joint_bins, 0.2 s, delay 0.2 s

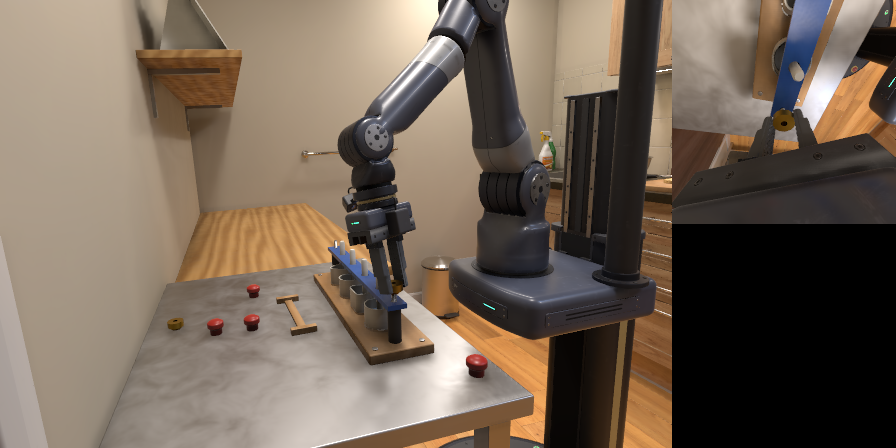R joints -17 26 101 14 56 -110, 402 153 117, -10 18 -98, -87 -49 0, 29. Torso joints 529. Base. Camera 644 725 342, -26 -95 -20, -96 27 -6

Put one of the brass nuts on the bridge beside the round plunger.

128 129 128 128 127 128 1 128 128 128 128
